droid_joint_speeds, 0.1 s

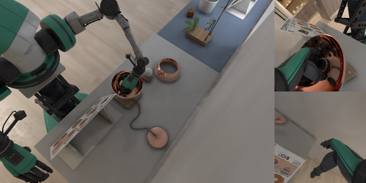R joints 118 66 -77 109 -97 89 -138, 500 -263 375, 0 1 -100, 100 0 0, 96, tips 15 -12 123, 21 106 124, 4 106 125, -13 107 122, -28 104 102. L joints -43 124 25 92 -25 60 80, 460 293 105, 0 0 -100, 10 100 0, 58, tips 15 -10 124, 24 -83 125, 7 -83 125, -10 -40 65, -22 -39 59. Torso joints 240. Base. Camera 790 -115 1100, -24 39 -89, 78 63 6

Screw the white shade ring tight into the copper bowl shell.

[0.00, 0.00, 0.00, -0.01, 0.00, -0.01, -0.01, 0.00, 0.000, 0.000, 0.000, 0.000, 0.000, 0.000, 0.000, 0.000, 0.000, 0.000, 0.000, 0.000, 0.000, 0.000, 0.000, 1.05, -0.07, -1.09, 0.85, -0.25, -1.49, 1.73, 0.39, 0.000, 0.000, 0.000, 0.000, 0.000, 0.000, 0.000, 0.000, 0.000, 0.000, 0.000, 0.000, 0.000, 0.000, 0.000, 0.000, 0.000, 0.000, 0.00]
